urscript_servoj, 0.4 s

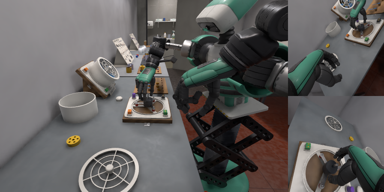R joints 110 41 -93 123 75 -56 38, 441 25 929, 1 3 -100, 64 77 3, 53, tips 15 13 125, 23 81 126, 6 81 126, -10 40 66, -22 39 59. L joints 109 108 -67 125 116 -80 -13, 366 357 1048, 0 -1 -100, -82 58 0, 24, tips 15 -27 124, 24 -67 125, 6 -66 125, -10 -41 66, -21 -39 60. Torso joints 179. Camera 523 656 1237, -9 -90 -43, -99 11 -1
servoj([1.9242, 0.7167, -1.6185, 2.1411, 1.3044, -0.9854, 0.6681]) # right
rq_move(113) # right
set_thumb([0.015, 0.013, 0.125]) # right
set_index([0.023, 0.081, 0.126]) # right
set_middle([0.006, 0.081, 0.126]) # right
set_ring([-0.010, 0.040, 0.066]) # right
set_little([-0.022, 0.039, 0.059]) # right
servoj([1.9074, 1.8773, -1.1712, 2.1804, 2.0193, -1.3886, -0.2319]) # left
rq_move(191) # left
set_thumb([0.015, -0.027, 0.124]) # left
set_index([0.024, -0.067, 0.125]) # left
set_middle([0.006, -0.066, 0.125]) # left
set_ring([-0.010, -0.041, 0.066]) # left
set_little([-0.021, -0.039, 0.060]) # left
set_torso([0.179])

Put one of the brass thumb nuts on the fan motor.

servoj([1.9560, 0.9402, -1.5397, 2.2208, 1.6220, -0.9854, 0.2411]) # right
rq_move(152) # right
set_thumb([0.016, 0.025, 0.123]) # right
set_index([0.023, 0.075, 0.125]) # right
set_middle([0.007, 0.074, 0.124]) # right
set_ring([-0.010, 0.040, 0.064]) # right
set_little([-0.021, 0.039, 0.057]) # right
servoj([1.9078, 1.8757, -1.1698, 2.1808, 2.0189, -1.3896, -0.2296]) # left
rq_move(190) # left
set_middle([0.006, -0.067, 0.125]) # left
